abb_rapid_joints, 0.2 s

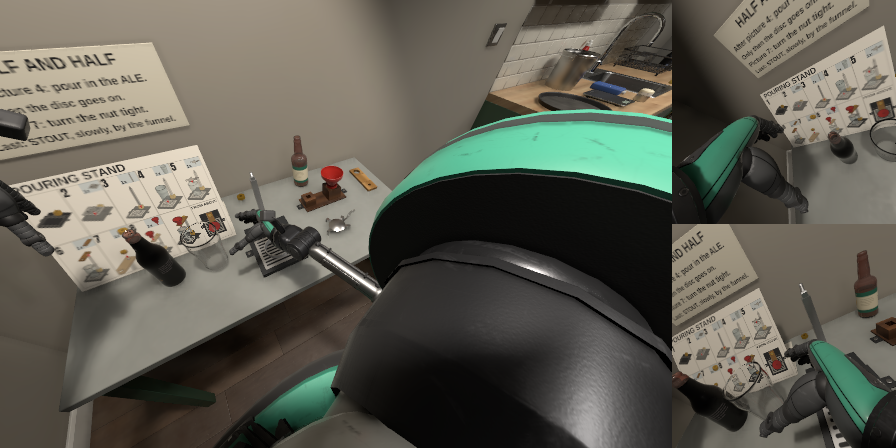R joints -12 12 -1 111 15 -26 68, 509 -197 143, 62 65 -44, 73 -68 2, 96, tips 15 -12 123, 21 105 124, 4 106 125, -12 107 122, -28 104 102. L joints 57 11 -36 91 19 -99 35, 584 63 331, 0 0 -100, -100 0 0, 96, tips 15 12 123, 21 -106 124, 4 -106 125, -13 -107 122, -28 -104 102. Torso joints 322. Base. Head -50 47. Camera 73 -61 626, 40 -53 -75, -77 -64 4
T_ROB_R: MoveAbsJ [-12.1,11.8,-0.7,111.2,15.4,-25.5,68.0], vmax, fine, tool0;
T_ROB_R: g_MoveTo 96.0;
T_ROB_R: Set_thumb [15.0,-12.4,123.0];
T_ROB_R: Set_index [20.8,105.3,124.4];
T_ROB_R: Set_middle [4.1,106.5,125.0];
T_ROB_R: Set_ring [-12.3,107.1,121.7];
T_ROB_R: Set_little [-28.5,104.5,102.0];
T_ROB_L: MoveAbsJ [57.4,11.0,-35.5,90.8,19.0,-98.8,35.4], vmax, fine, tool0;
T_ROB_L: g_MoveTo 96.0;
T_ROB_L: Set_thumb [15.1,12.0,123.1];
T_ROB_L: Set_index [21.1,-105.7,124.2];
T_ROB_L: Set_middle [4.0,-106.2,125.3];
T_ROB_L: Set_ring [-12.5,-106.9,121.6];
T_ROB_L: Set_little [-28.1,-104.4,102.2];
Set_torso [321.9];
Set_base [0.0,0.0,0.0];
Set_head [-50.3,46.9];

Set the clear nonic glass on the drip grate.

T_ROB_R: MoveAbsJ [-9.3,7.9,-2.5,102.4,15.6,-16.4,68.5], vmax, fine, tool0;
T_ROB_R: g_MoveTo 95.9;
T_ROB_R: Set_thumb [15.0,-11.7,123.1];
T_ROB_R: Set_index [20.5,105.1,124.6];
T_ROB_R: Set_middle [4.2,106.9,124.9];
T_ROB_R: Set_ring [-12.1,107.3,121.9];
T_ROB_R: Set_little [-28.1,104.5,102.8];
T_ROB_L: MoveAbsJ [57.2,11.0,-35.5,90.9,19.0,-98.7,35.4], vmax, fine, tool0;
Set_torso [322.8];
Set_head [-50.2,46.8];
